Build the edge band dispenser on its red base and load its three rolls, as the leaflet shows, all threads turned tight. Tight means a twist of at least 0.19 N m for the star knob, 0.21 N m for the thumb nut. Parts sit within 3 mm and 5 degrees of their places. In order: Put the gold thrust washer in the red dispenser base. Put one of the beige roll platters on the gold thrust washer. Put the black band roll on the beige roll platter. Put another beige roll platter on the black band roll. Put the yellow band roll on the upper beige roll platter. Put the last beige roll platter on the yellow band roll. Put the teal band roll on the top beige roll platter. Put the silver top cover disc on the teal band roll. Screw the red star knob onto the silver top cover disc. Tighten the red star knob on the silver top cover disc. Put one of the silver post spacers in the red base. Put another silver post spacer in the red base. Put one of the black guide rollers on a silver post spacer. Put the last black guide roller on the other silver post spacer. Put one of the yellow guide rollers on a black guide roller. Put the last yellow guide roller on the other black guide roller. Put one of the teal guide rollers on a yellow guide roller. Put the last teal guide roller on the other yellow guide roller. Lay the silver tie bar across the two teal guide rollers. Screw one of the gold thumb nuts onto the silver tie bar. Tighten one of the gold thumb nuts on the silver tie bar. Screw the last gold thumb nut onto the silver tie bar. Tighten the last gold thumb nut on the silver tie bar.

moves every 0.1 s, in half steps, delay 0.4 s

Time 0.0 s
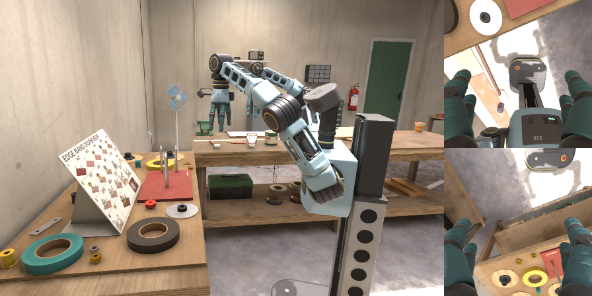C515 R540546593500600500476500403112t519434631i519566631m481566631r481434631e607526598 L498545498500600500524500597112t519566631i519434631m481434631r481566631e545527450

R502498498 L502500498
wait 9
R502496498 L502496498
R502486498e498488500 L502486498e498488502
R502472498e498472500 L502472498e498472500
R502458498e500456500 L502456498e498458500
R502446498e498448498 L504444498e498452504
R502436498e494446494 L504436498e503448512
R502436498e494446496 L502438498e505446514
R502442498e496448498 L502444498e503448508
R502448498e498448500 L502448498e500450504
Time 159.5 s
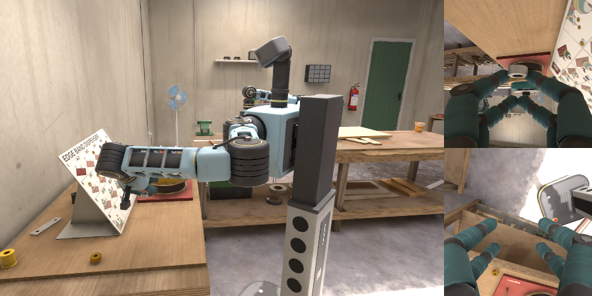C515 R535576607500600500551500414050t519467631i519533631m481532631r481467631e609537612 L447583441519563576403500525018t519516631i519482631m481493628r481507628e511545386

L585506573502594498500
L577504569502588500500
L571504568502584500500
L564502566502578500500
L560500566502576498500
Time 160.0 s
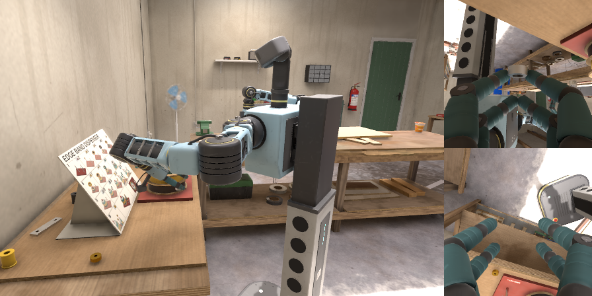C515 R534576607500600500551500414050t519467631i519533631m481532631r481467631e609537612 L470584457567562541448501585018t519516631i519482631m481493628r481507628e492545389

L556498566502574498500
L552496567502572498500
L547494569500570500500e391504639
L541492570500570500500e404496657
L535488574500570500500e423496673
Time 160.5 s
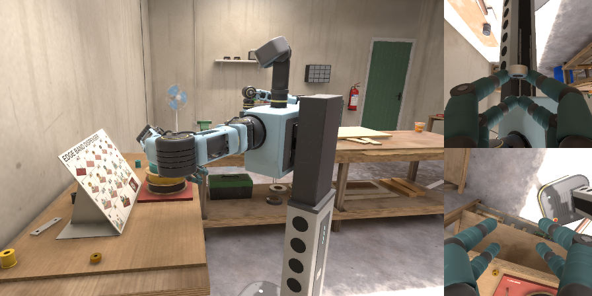C515 R534576607500600500551500414050t519467631i519533631m481532631r481467631e609537612 L485585471578562494507501600018t519516631i519482631m481493628r481507628e465547405

L529486574502572498500e443494678
L523482579502574498500e466492685
L515480581502576500500e490468687
L506474586502580500500e514442685
L496470588500586500500e544398680
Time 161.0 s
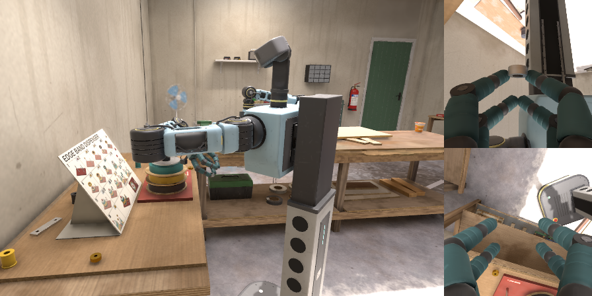C515 R535576607500600500551500414050t519467631i519533631m481532631r481467631e609537612 L493584486564562454558501581018t519516631i519482631m481493628r481507628e445547440

L484466593500592500500e585348671
L472462594500598502500e626322650
L460458593502600502500e652334620
L450454591502602502500e650372586
L442452590502604502500e630410556
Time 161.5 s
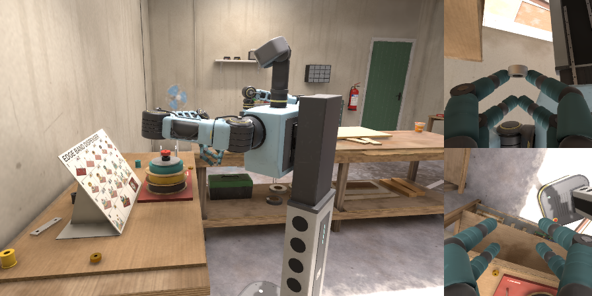C515 R535576608500600500551500414050t519467631i519533631m481532631r481467631e609537612 L493578504526561425595500532018t519516631i519482631m481493628r481507628e450531480

L436450588500604502500e614428529
L428450589500606502500i500513495e585444507
L420450589500606502500e549458489
L412452594500604502500e512470475
L406456594500602502500e488478465
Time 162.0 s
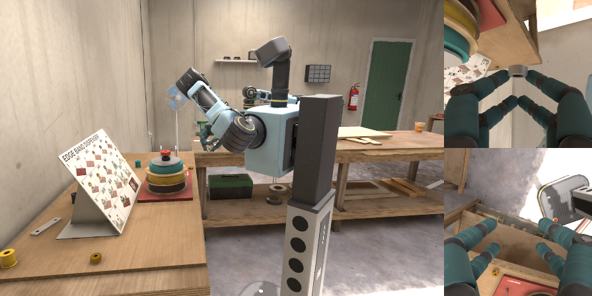C515 R535576608500600500551500414050t519467631i519533631m481532631r481467631e609537612 L483569525467562429591500458018t519516631i519482631m481493628r481507628e479504498

L400464597500596502500
L396474595500586502500
L402494589500560502500
L411514580502534502500
L428542563
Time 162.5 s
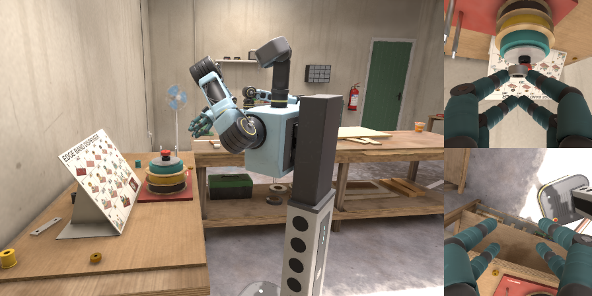C515 R535576608500600500551500414050t519467631i519533631m481532631r481467631e609537612 L463560547427562472535500406018t519516631i519483631m481493628r481507628e482497493

L447560548
L466568526
L483564511
L492544501
Lt500494498i500510496m500500499r500500499
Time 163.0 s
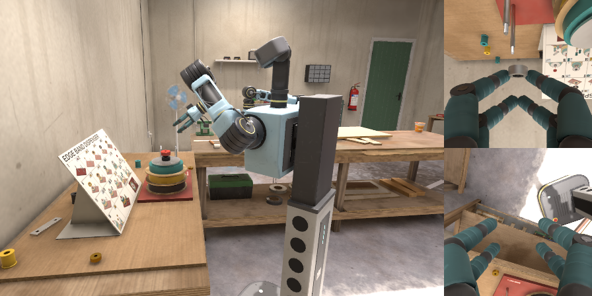C515 R535576608500600500551500414050t519467631i519533631m481532631r481467631e609537612 L444563566422562498503500400018t519516631i519483631m481493628r481507628e476505496

Lt500497499i500507498m500497501r500504501
Li500506498m500496501r500505501
hold
Li500506498r500502501
hold
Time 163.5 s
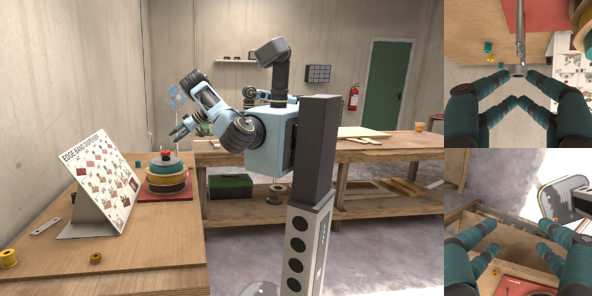C515 R535576608500600500551500414050t519467631i519533631m481532631r481467631e609537612 L441573569421562499502500400018t519516631i519483631m481493628r481507628e475509499

L498498496
L498498494
hold
hold
hold
L500516496
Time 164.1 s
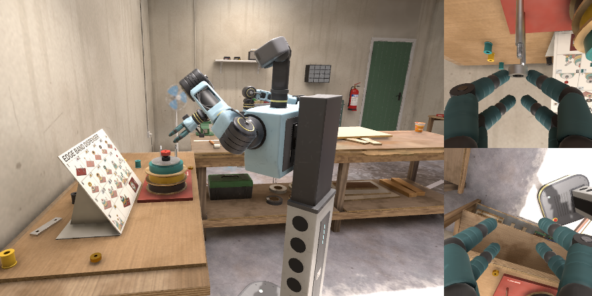C515 R535576608500600500551500414050t519467631i519533631m481532631r481467631e609537612 L440573569421562499502500400019t519517631i519482631m481489629r481512629e474509499

L500536496
L500554496
L502562498
L502574496e481550519
L502584496e477560520
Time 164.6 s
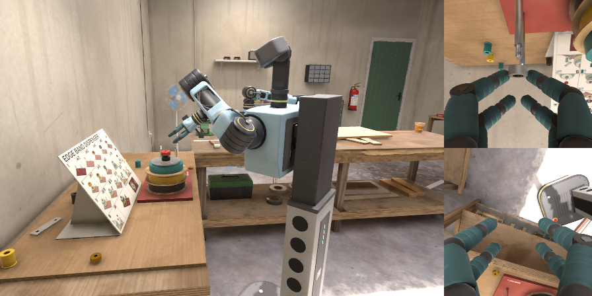C515 R535576608500600500551500414050t519467631i519533631m481532631r481467631e609537612 L440576568421562499502500400019t519517631i519482631m481489629r481512629e474510500

L500590496e477568520
L500592498e479574517
L502592498t500496499i500507498m500501500r500499500e481576515
L502590496t500495499i500508497m500502500r500498499e483580513
L502576496i500510497m500503499r500497499e489566509
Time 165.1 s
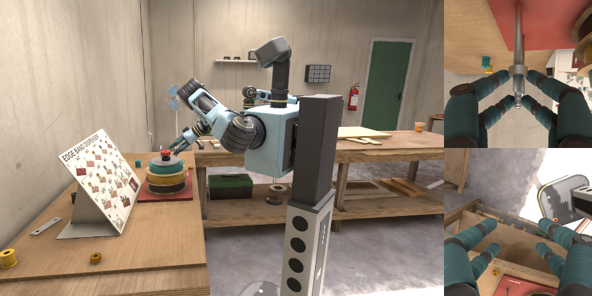C515 R535576608500600500551500414050t519467631i519533631m481532631r481467631e609537612 L440593568421562498502500400019t519517631i519482631m481489629r481512629e471520504

L502558496t500494498i500511496m500503498r500496498
L502534496t500493498i500512496m500504499r500496499
Lt500495498i500508497m500499500r500501500
Lt500497499i500505498m500496501r500504501
Lm500496501
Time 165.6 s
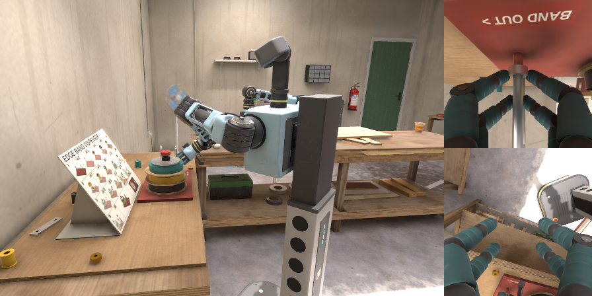C515 R535576608500600500551500414050t519467631i519533631m481532631r481467631e609537612 L440611568421562498502500400018t519517631i519483631m481492628r481509628e468536506

Li500506498m500497501
Lt500498500i500505499m500499501r500501501
Lt500499500i500502500m500501500r500499500
Lt500501500i500499500m500500499r500500499
Lt500503500i500497500m500498500r500502500
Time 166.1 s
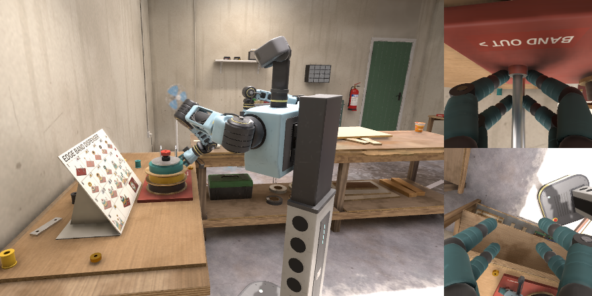C515 R535576608500600500551500414050t519467631i519533631m481532631r481467631e609537612 L440613568421562499502500400019t519517631i519482631m481489629r481511629e468537507

Lt500505500i500495500m500495500r500505500
Lt500510500i500489500m500486502r500513502
Li500493500m500486502r500513502
Lm500488502r500511502
Lt500501500
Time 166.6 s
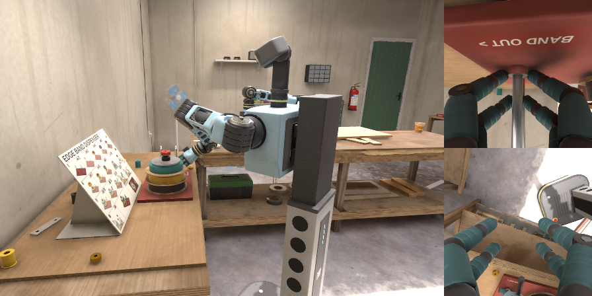C515 R535576608500600500551500414050t519467631i519533631m481532631r481467631e609537612 L440613568421562499502500400025t519520631i519479631m481488629r481513629e468537507

hold
Lm500498500r500502500
hold
hold
hold
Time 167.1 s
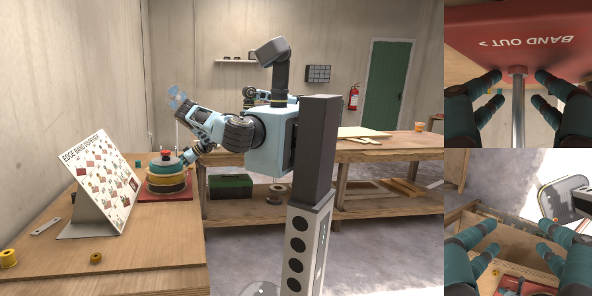C515 R535576608500600500551500414050t519467631i519533631m481532631r481467631e609537612 L440613568421562499502500400039t519528631i519472631m481473631r481527631e468537507

L504496498
L516484499
L532464498
L554436497
L570414491
L569400480
L554396462
L528394438
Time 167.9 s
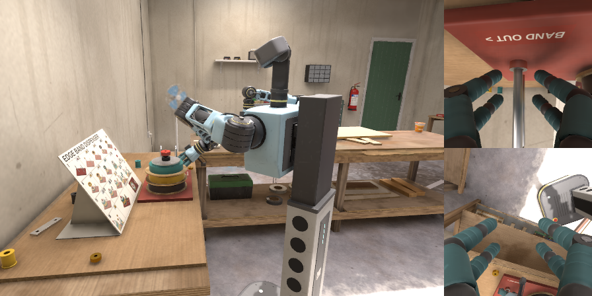C515 R535576608500600500551500414050t519467631i519533631m481532631r481467631e609537612 L445608568421562499502500400039t519528631i519472631m481472631r481528631e468533507

L503396418
L479402399
L461410390498494498500
L446420385499472486500
L437430388502446474500
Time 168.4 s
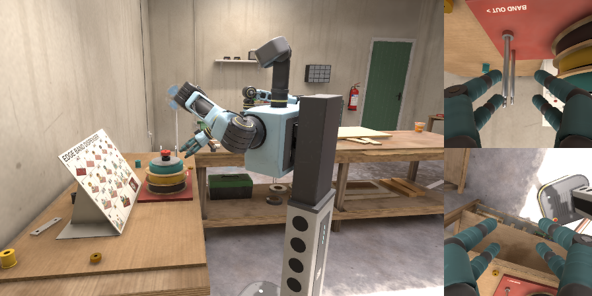C515 R535576608500600500551500414050t519467631i519533631m481532631r481467631e609537612 L455585559421562500501501400039t519528631i519472631m481472631r481528631e467517498

L435440396508428463500
L436450402512422461500e479492421
L438458408518420461500e485494427
L440462412522420463500e485502427
L442466416526420466500e481514427
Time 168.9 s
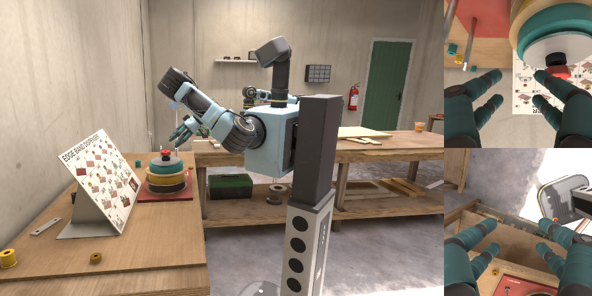C515 R535576608500600500551500414050t519467631i519533631m481532631r481467631e609537612 L444568535432572483526501403039t519528631i519472631m481472631r481528631e458508475

L443470418528422470500e481520425
L445474417533422476500e485522421
L445478417535424480500e489524417
L444478415535426486500
L442480414535428490500
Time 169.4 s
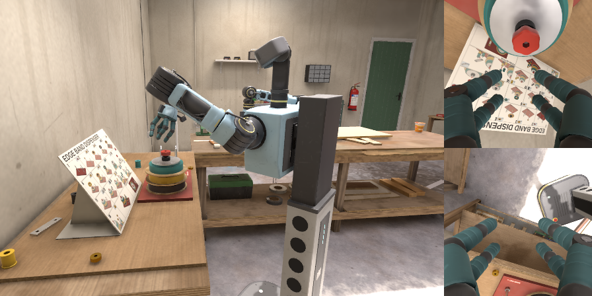C515 R535576608500600500551500414050t519467631i519533631m481532631r481467631e609538612 L432561516472590468576500435039t519528631i519472631m481472631r481528631e454509457

L438480410536430494500
L434480406534436498500
L427478398526448500500
L421476391518464501500e513522447
L417476387e510512469
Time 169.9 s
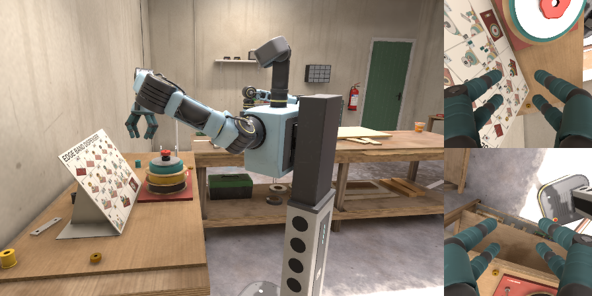C515 R535576607500600500551500414050t519467631i519533631m481532631r481467631e609537612 L419556498498599487599500488039t519528631i519472631m481472631r481528631e453516437

L414476383502494502500e503504488
L412476383e498498506
L412478385
L421482397
L434488414
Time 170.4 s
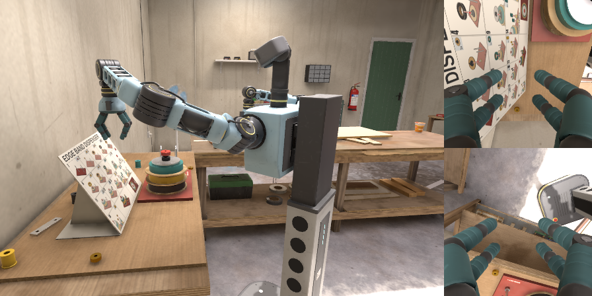C515 R535576607500600500551500414050t519467631i519533631m481532631r481467631e609537612 L401551475501600501599499514039t519528631i519472631m481472631r481528631e455521426

L456500443
L476512467
L491512489
hold
L502500500
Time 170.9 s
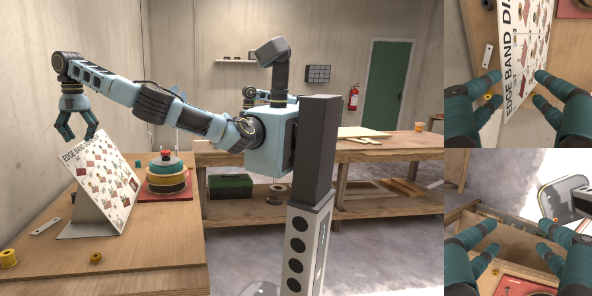C515 R534576607500600500551500414050t519467631i519533631m481532631r481467631e609537612 L384549453501600501599499514039t519528631i519472631m481472631r481528631e453520432

hold
hold
hold
hold
L504498502
L506498502
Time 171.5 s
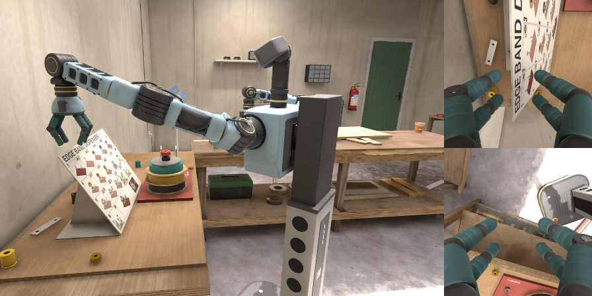C515 R534576607500600500551500414050t519467631i519533631m481532631r481467631e609537612 L383550452500600500599500513039t519528631i519472631m481472631r481528631e452521432

hold
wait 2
L502524500
L502546500
L502556500
L502546500
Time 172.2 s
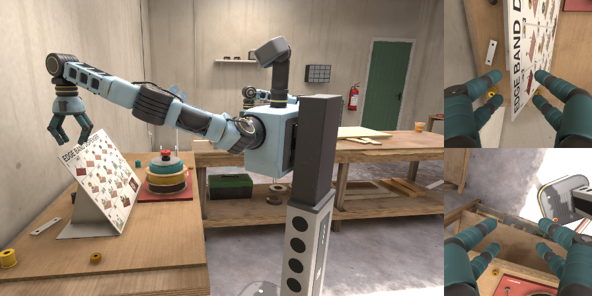C515 R534576607500600500551500414050t519467631i519533631m481532631r481467631e609537612 L383550452500600500599500513039t519528631i519472631m481472631r481528631e453521431

L504528500
L504512500
L504502500
hold
hold
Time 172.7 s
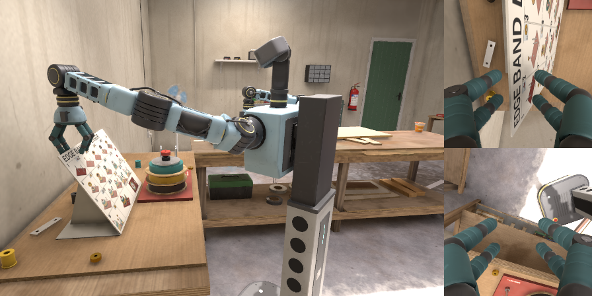C515 R534576607500600500551500414050t519467631i519533631m481532631r481467631e609537612 L383559452500600500599500513039t519528631i519472631m481472631r481528631e453525427

Lt500494500i500505500m500505500r500495500
hold
Lt500494500i500505500m500505500r500495500
Lt500494500i500505500m500505500r500495500
Lt500494500i500505500m500505500r500495500
Lt500494500i500505500m500505500r500495500
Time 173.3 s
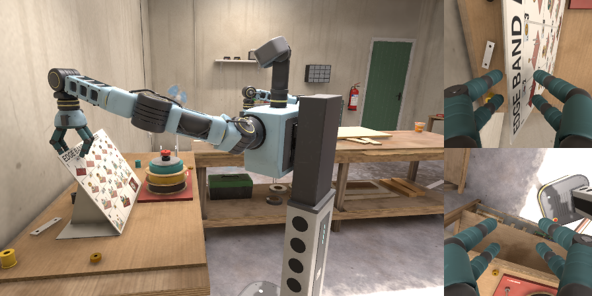C515 R534576607500600500551500414050t519467631i519533631m481532631r481467631e609537612 L383560452500600500599500513032t519523631i519475631m481475631r481525631e453525427

Lt500494500i500505500m500505500r500495500
Lt500494500i500505500m500505500r500495500
Lt500494500i500505500m500505500r500495500
Lt500494500i500505500m500505500r500495500
Lt500494500i500505500m500505500r500495500
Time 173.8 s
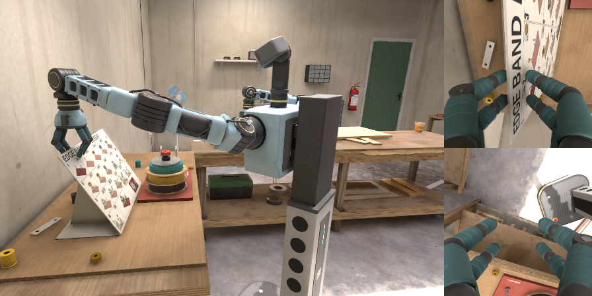C515 R534576607500600500551500414050t519467631i519533631m481532631r481467631e609537612 L383560452500600500599500513016t519515631i519482631m481482631r481518631e453525427

Lt500499499i500505500m500505500r500495500
Lt500500499i500503500m500505500r500495500
Li500500499m500500499r500495500
Lm500499500r500495500
Lt500496499i500507498m500506498r500496498
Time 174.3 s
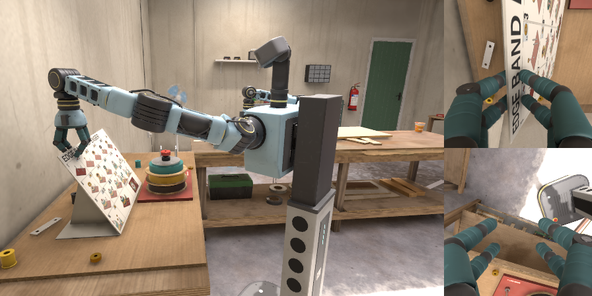C515 R535576607500600500551500414050t519467631i519533631m481532631r481467631e609537612 L383560452500600500599500513004t519508632i519488632m481488631r481511631e453525427

Lt500492496i500515494m500515494r500489494
Lt500488494i500521490m500521490r500483490
L505498488t500488494r500482490
L506498470
L509498451
L510500439t500490495i500519490r500483491
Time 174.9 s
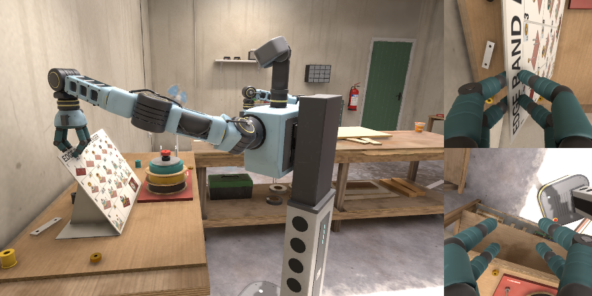C515 R534576607500600500551500414050t519467631i519533631m481532631r481467631e609537612 L383560452500600500599500513000t519507630i519491631m481491631r481507630e453525427

L510500437i500520490
L508498439
L507498455
L504498474
hold
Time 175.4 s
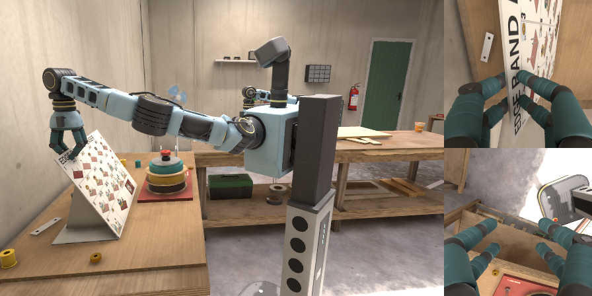C515 R535576607500600500551500414050t519467631i519533631m481532631r481467631e609537612 L384560443500600500599500514000t519505630i519490631m481492631r481507630e455527422

hold
L504498500
hold
hold
Lt500485492i500530481m500527483r500472482
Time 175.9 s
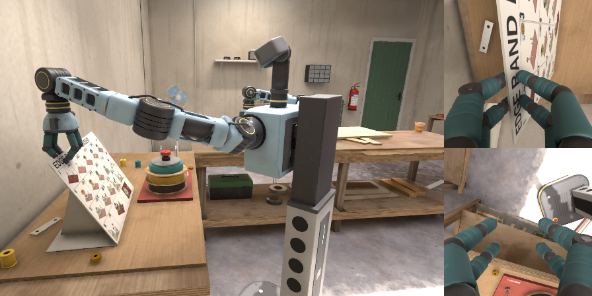C515 R534576607500600500551500414050t519467631i519533631m481532631r481467631e609537612 L385560437500600500599500514000t519505629i519490631m481492631r481507631e456528420

Lt500478486i500539470m500536473r500463471
L504498494500504502500t500477485i500540469m500537472r500463470
L505498490500506502500
L505498486500508502500t499479486i500540468
L505498486500510502500r500464472
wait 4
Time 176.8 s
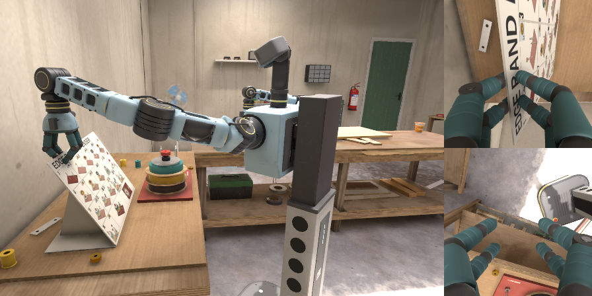C515 R534576607500600500551500414050t519467631i519533631m481532631r481467631e609537612 L385560435501600500599499510000t519504629i519491631m481493630r481506630e456529419

L503498492500504502500
L503498488
L505500484500506502500t500479487m500536471
L505500484500506502500
hold
hold
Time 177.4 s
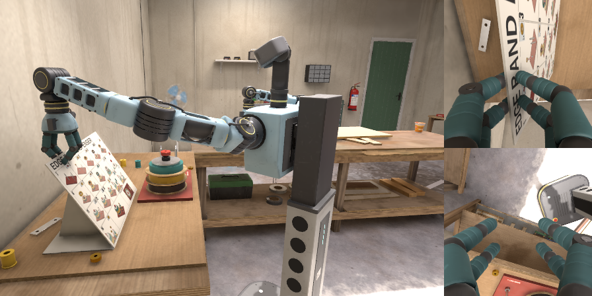C515 R534576607500600500551500414050t519467631i519533631m481532631r481467631e609537612 L385560434501600500600499508000t519504628i519491631m481493630r481506630e456529418

hold
L502498498
hold
R502494498t500505500i500495500m500496500r500505500 Lt500484491i500533477m500529480r500472481
R502474498 Lt500495497i500513494m500511495r500489495
R504452498t500501500i500499500m500499500r500501500 Lt500501500i500499500m500499500r500501500
R502440500t500510498i500484497m500484497r500515497 Lt500503500i500497500m500497500r500503500
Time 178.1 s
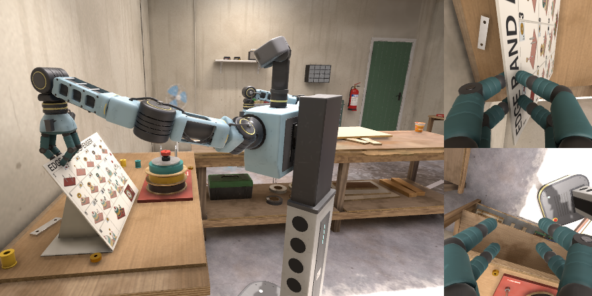C515 R534576607500600500551500414050t519467631i519533631m481532631r481467631e609537612 L386560432501600500600499507000t519504629i519491631m481493630r481506630e457529417

R502444500t500501500i500499500m500499500r500501500 Lt500504500i500495500m500495500r500505500
R502462500t500511498i500483496m500484496r500516496 Lt500518501i500485499m500484499r500517500
Rt500497501i500505501m500505501r500495501 L502494500t500517502i500484499m500482499
Ri500506501 L504476500i500490500m500488500r500511501
Rm500509502 L504456502t500505501i500497500m500496500
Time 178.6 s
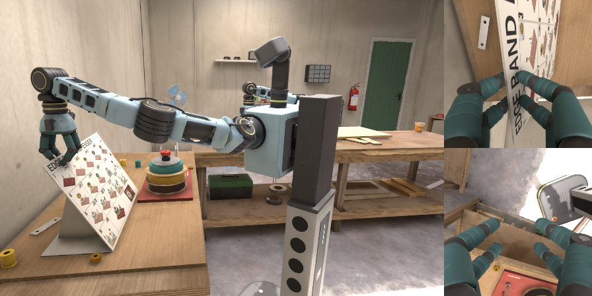C515 R534568607500600500551500414033t519474630i519524630m481524630r481476630e607535612 L386560432500600500600500506003t519506629i519487631m481489631r481509630e457529417

L504436506i500501500
L509428511t500501500
L516440523
L527464538
L540496562
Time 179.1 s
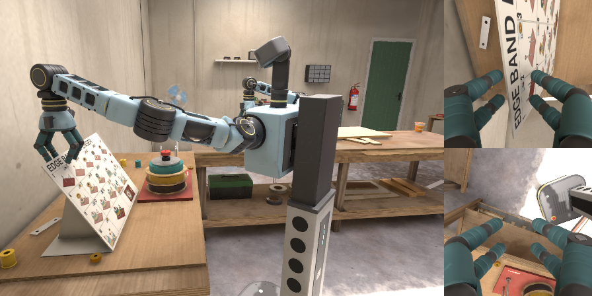C515 R534564607500600500551500414038t519473631i519527631m481527631r481473630e607534612 L386556432500600500600500506034t519524631i519474631m481474631r481524631e456527419

L551524579
L564548592e514532463
L572564596
L582574591
L589578578
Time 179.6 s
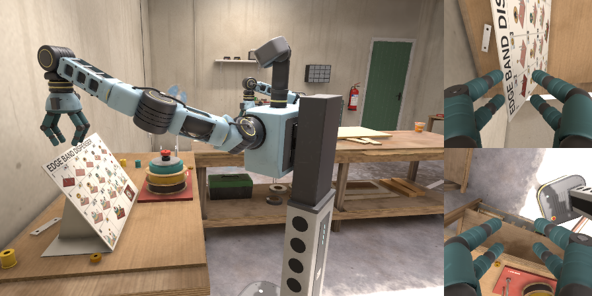C515 R535564607500600500551500414039t519472631i519528631m481528631r481472631e607534612 L390547440499600500600501506034t519525631i519474631m481474631r481525631e457526419

L596574556
L600568530
L606560499
L611554479
L598542470
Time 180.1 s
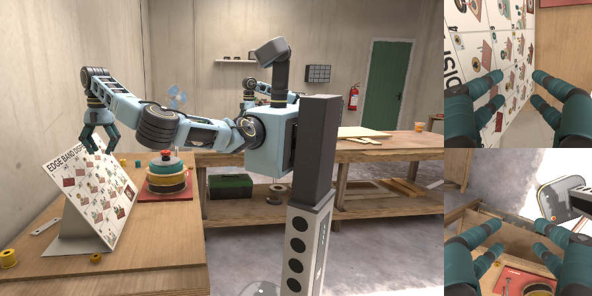C515 R534564607500600500551500414039t519472631i519528631m481528631r481472631e607534612 L407562459499600499600501506034t519525631i519474631m481474631r481525631e461535410

L576530469
L545516479
L521508489
hold
hold
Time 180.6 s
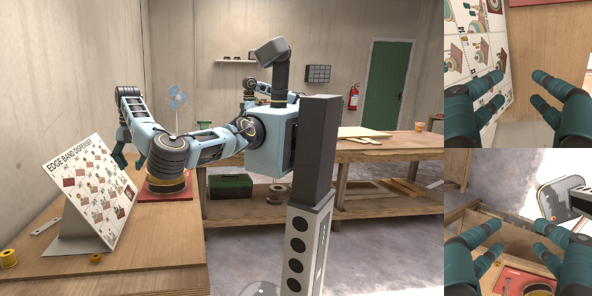C515 R535564607500600500551500414039t519472631i519528631m481528631r481472631e607534612 L429574458498600500600502506034t519525631i519474631m481474631r481525631e471552400

hold
hold
hold
B500499501
B500498505
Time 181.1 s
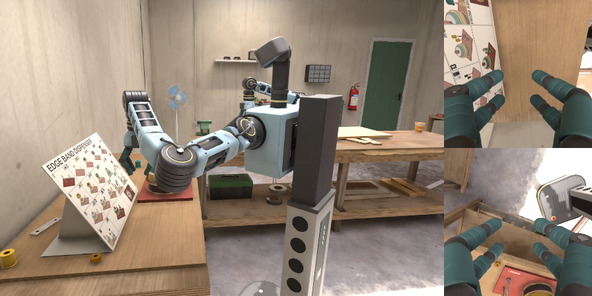C515 R534564607500600500551500414039t519472631i519528631m481528631r481472631e607534612 L432576456500600500600500506034t519525631i519474631m481474631r481525631e472554399

B499496511
B499494517
B499491522
B499489527
R502500502 B499487533
B498485538
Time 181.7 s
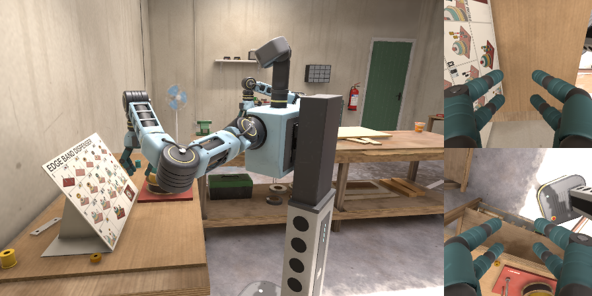C515 R533564607500600500553500415039t519472631i519528631m481528631r481472631e604534615 L434576454500600500600500508034t519525631i519474631m481474631r481525631e476554398

B498483543
B498481548
B498479552
B498477557
L502498502 B498476561
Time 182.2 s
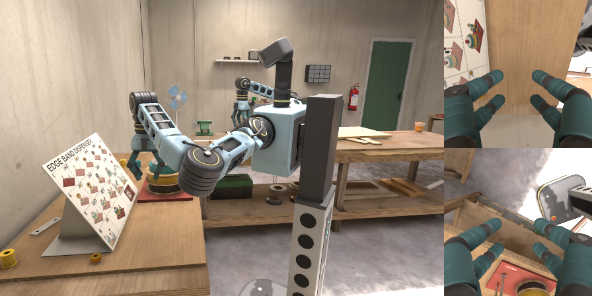C515 R523564608500600500563500422039t519472631i519528631m481528631r481472631e593534625 L444576443500600500598500520034t519525631i519474631m481474631r481525631e494554393

B498475565
B498473568
B498471571
B498471574
B498470577
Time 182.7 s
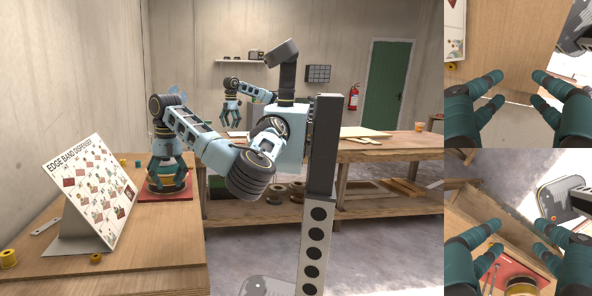C515 R507564607500600500578500438039t519472631i519528631m481528631r481472631e570534638 L465576429500600500591500541034t519525631i519474631m481474631r481525631e526554390

B498469579
B498468581
B498467582
B498467583
B498467584
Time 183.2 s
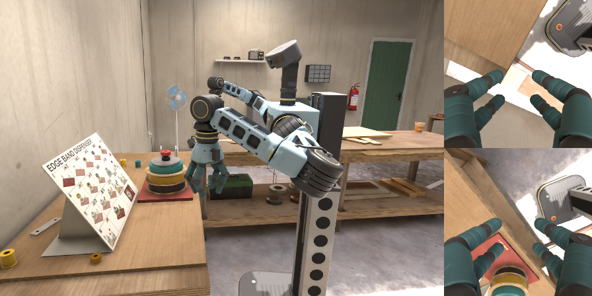C515 R486564599500600500593500462039t519472631i519528631m481528631r481472631e537534647 L496576417500600500576500565034t519525631i519474631m481474631r481525631e566554397

B498466584
B498466584
B498467584
B498467583
B498468582
